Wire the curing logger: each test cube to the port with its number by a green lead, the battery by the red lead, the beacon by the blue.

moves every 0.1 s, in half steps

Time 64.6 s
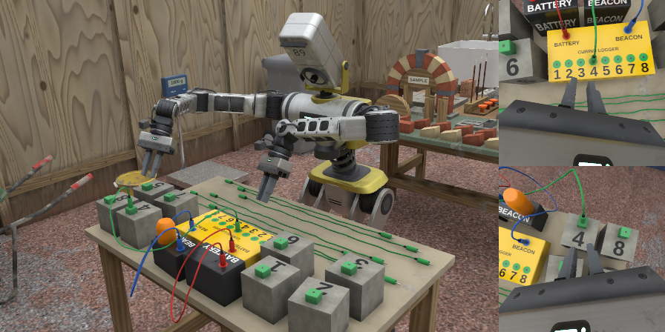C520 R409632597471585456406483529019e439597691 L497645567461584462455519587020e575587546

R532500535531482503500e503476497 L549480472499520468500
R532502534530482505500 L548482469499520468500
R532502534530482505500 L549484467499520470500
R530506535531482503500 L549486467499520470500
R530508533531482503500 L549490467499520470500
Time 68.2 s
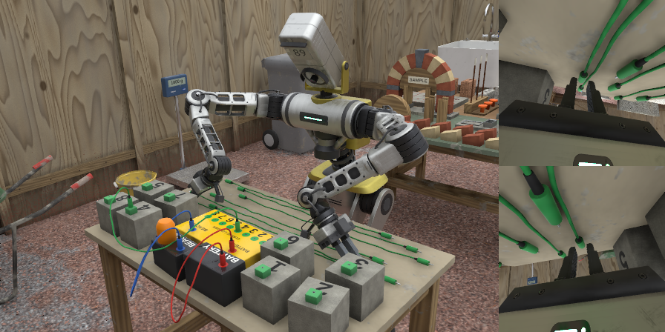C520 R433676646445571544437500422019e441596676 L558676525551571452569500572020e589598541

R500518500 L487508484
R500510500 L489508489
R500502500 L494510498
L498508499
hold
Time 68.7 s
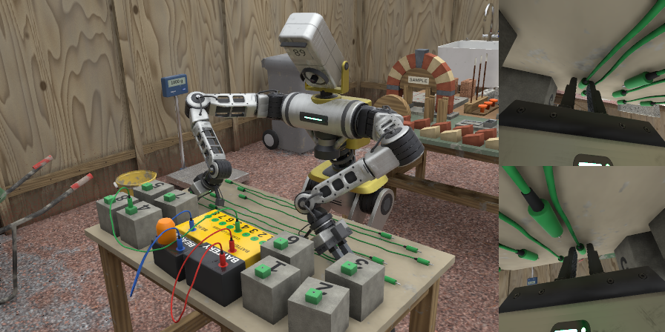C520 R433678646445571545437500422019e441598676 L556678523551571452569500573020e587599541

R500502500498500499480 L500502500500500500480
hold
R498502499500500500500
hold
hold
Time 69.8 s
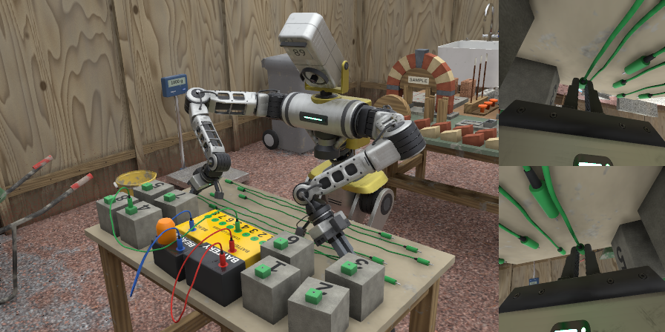C520 R433670644447572544435499424012e441594677 L554670524550572453567502574013e588595542

R502404484486514497500 L485406505501484513500e523458507
R501402481482520496500 L481402499502480518500e527458508
R497404480479526494500 L480404497504476523500e529462509
R493410480476528495500 L479410492503474525500
R491418479476526495500 L480416490502474524500
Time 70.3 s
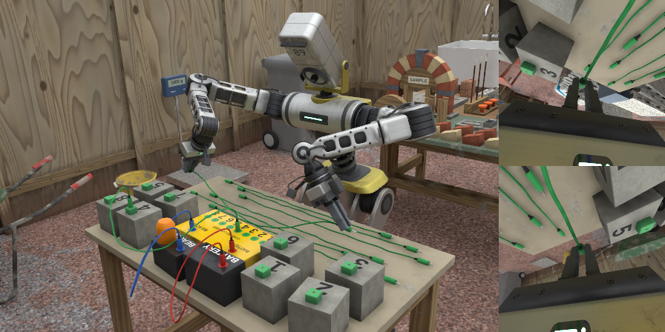C520 R433644639459583539420488441012e442583686 L549644523543583465548512587013e595585544

R488424476476526495500 L477424487502474524500
R486426475477526493500e513464511 L476428484503474525500
R484430475477526493500e517458506 L474432484503474525500
R483434472476526495500e514468503 L473434481503474525500
R478444468476526495500 L470442478502474524500
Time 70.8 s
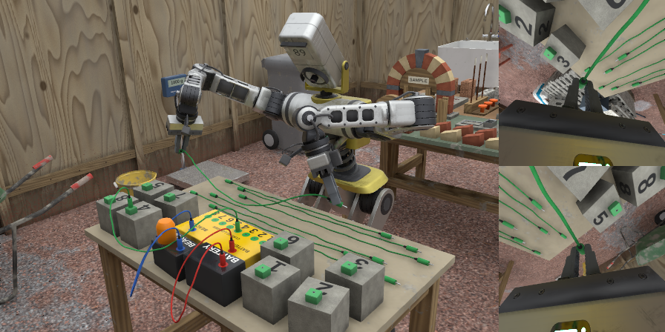C520 R428624631473592527408483466012e446574689 L542624518530593477522517596013e596579546

R473450464476526495500 L465450474502474524500
R466460459476526495500 L461460468503474525500
R464468454474526495500 L456468464503476525500
R460478448474526495500 L451478460502474524500e464492506
R455484443476526495500 L448484457502474524500
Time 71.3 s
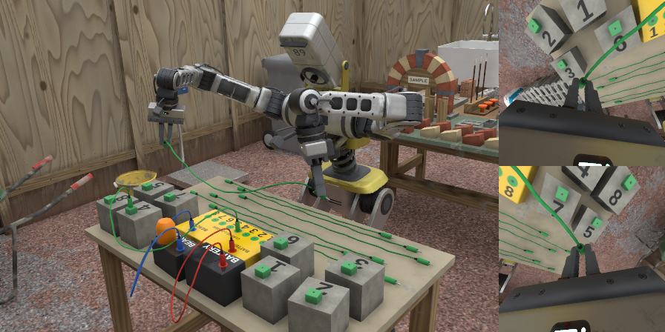C520 R419615619483598510401484494012e447573683 L530615509512598485493516598013e589577547

R456492434476526495500 L447490454502474524500
R464498426474526496500e510508446 L445498453502474524500
R487504416474524496500e512506445 L448504457502476524500
R513506404475522497500e515512444 L454506463500478522500
R536506400477520500500 L463508473501482520500
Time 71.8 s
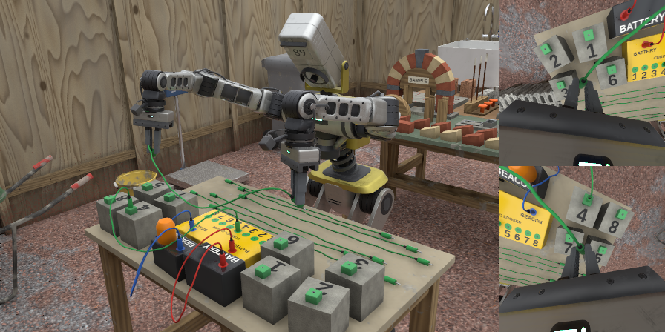C520 R415615596488599490403490520012e450576667 L516615498494599488468510594013e575579548

R551508406478516500500 L470508482501486515500
R563508413481512499500 L478508490500488511500
R568510417484508498500 L482510496501490509500
R571510420485506501500 L486510497501492509500
R572510422487506501500e526498461 L490510498501494509500
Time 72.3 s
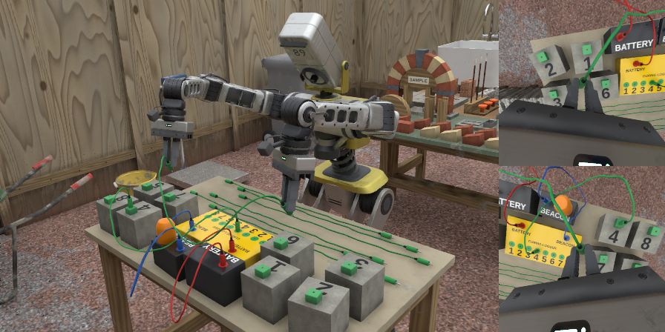C520 R433618572486596476405494531012e454578656 L511618495485598487458505591013e572582548

R576510424487506501500e530494460 L490512503500494506500
R577508426487506501500 L493512502500494506500
R578510429487506501500 L493510502500494506500
R578512429487504501500 L489510500501494509500
R581512432487504501500 L487510499498494510500
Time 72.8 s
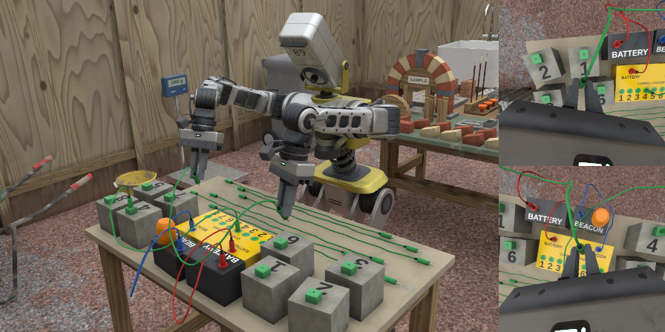C520 R455621552483592465407497537012e463579644 L508621496479597486452502588013e575583546

R584512436487504501500e543500461 L488510498498496510500
R587514441484504503500e543494465 L486510497495496513500
R587514450483504504500 L481510493494496517500
R592518466483504504500 L475510486490496522500
R590520483481502506500 L471506480486498527500e531508492
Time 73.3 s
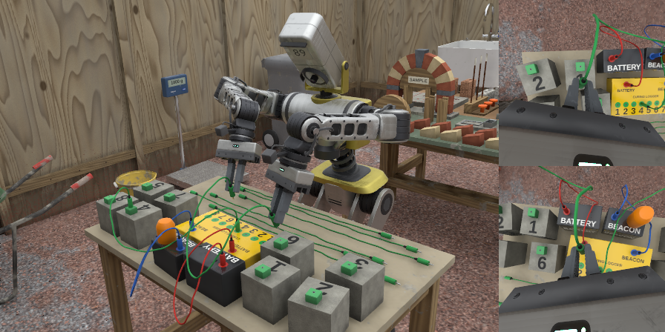C520 R480625539478585453409500541012e474578636 L503624493464591479449500586013e581586544

R581524501480500507500 L470504478484500530500
R571532516482500508500 L470506478484500532500
R555552519483500506500 L474518479482500530500
R540570513483500506500e507500494 L480528484484498526500
R521578506485500505500e509512486 L488536491488500521500
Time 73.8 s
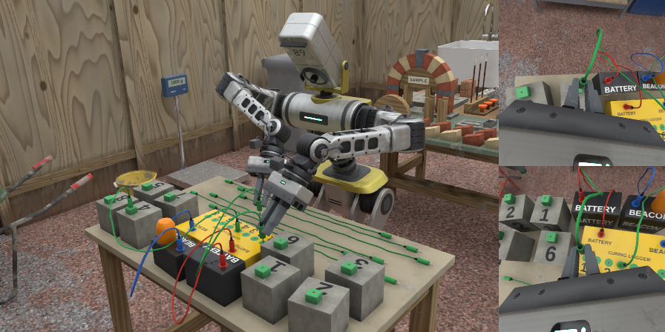C520 R495639542473574439409500540012e476575636 L496628488442574466449500586013e590592542

R508576501488500504500 L495542496492500514500
R501564498 L498542499
R498548499497502501500 L497536501497500501500
R497526501 L500520500
R500508500
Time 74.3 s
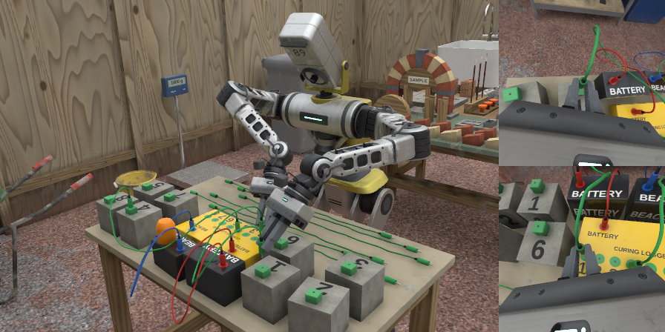C520 R496652542471571436409500541012e476582633 L495637488439570463449500586013e593597541

hold
L500500500
R500502500 L500502500
R501514503 L500514500
R503528503499498502500 L499526502
R502528501e505510493 L500530500
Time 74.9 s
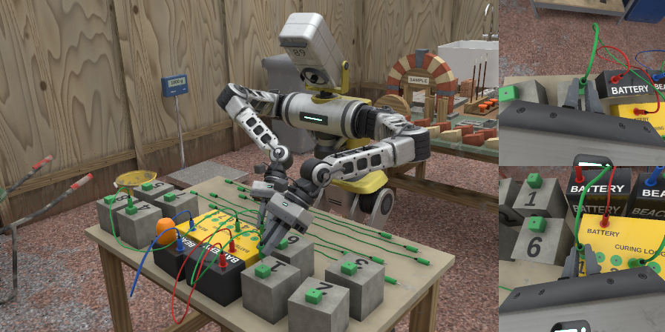C520 R496656543471571435409500541012e476583632 L495641488439570464449500586013e593598541

R502522501 L502524501
R500514500 L502516501
R498512499e492518499 L500510500
R499508497e489522500 L499508497
R497508497e492520499 L496508499502500501500
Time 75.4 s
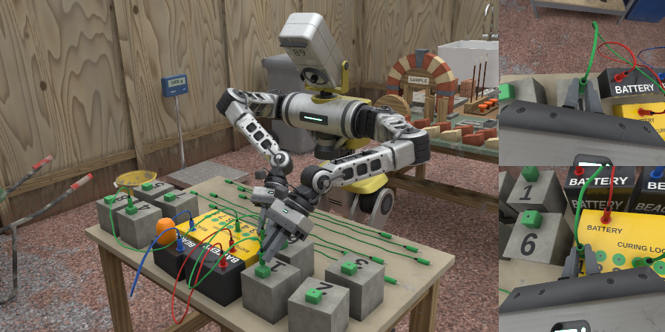C520 R496659542471570435409500540012e476587631 L495644488439570464449500586013e593600541

R498510499e494514500 L498510499
R498514499 L500516500
R500524500 L500526500
R499532502503500499500 L500534500501500496500
R499536502505500498500 L501538503
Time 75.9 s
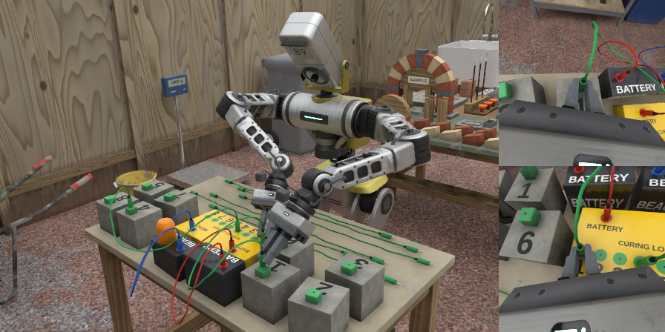C520 R496662543471569434409500540012e475590631 L496646488438569463448500586013e593601541

R499542502 L501546503505500493500
R499536502
R499534502
R499520502 L500522500505502493500
R500508500505500498500 L500508500504502495500
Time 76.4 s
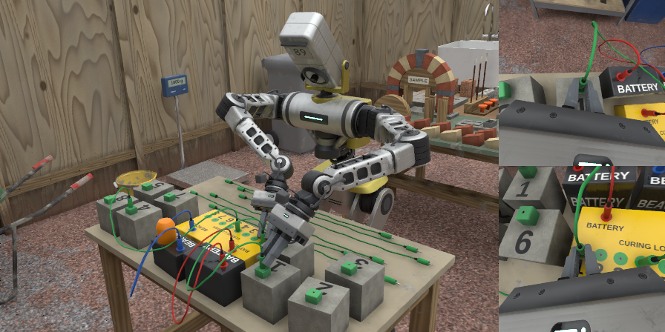C520 R496662542471569434409500540012e475591630 L495647488438570463449500586013e593601541

R500504500 L500506500e497490501
Le497492501
hold
hold
L500502500500500500500
hold
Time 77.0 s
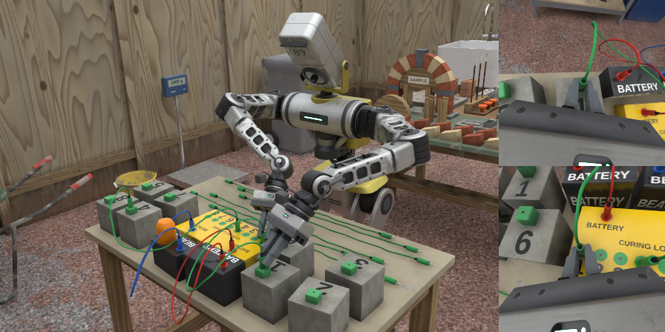C520 R496662542471570435409500541012e475591631 L495647488438570463449500586013e593600541

hold
hold
L500500500
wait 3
R499504502503500499510 L500500500500500500510
R499504502503500499508 L500500500500500500507
R500502500500500500493 L500500500500500500493
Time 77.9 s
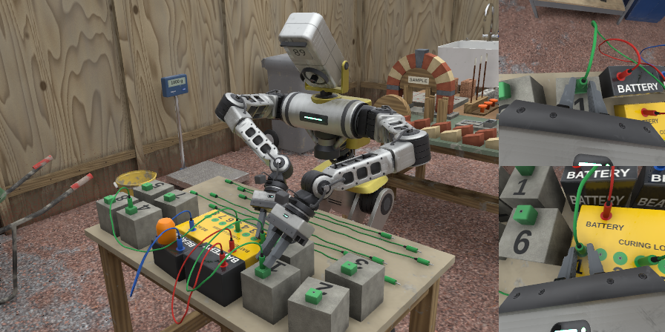C520 R496662543471571436409500541020e475591631 L495647488439570463449500586023e593600541

R506486513502500501500 L512486507501500498500
R515464534504498501505 L533466519502502494504
R520444548509494504500 L549448529500508489500
R521438557518488504500 L554440531496514481500
R512444560524484505500 L553452531495516474500
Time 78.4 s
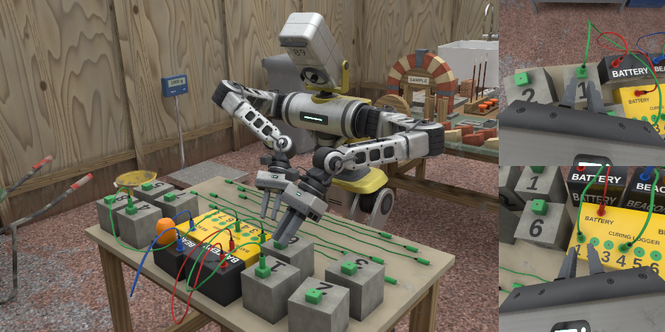C520 R500650554473576441406494534020e472581636 L506635494444576467455506589020e602596542

R495458558528484504500e487450536 L550470527496518471500
R483472558530482505500 L549486523497520469500
R475478559532482506500 L547496522497520469500
R469480559531482508500 L545500521497518469500e509482505
R467482558529482507500 L546502520497518469500e507482505
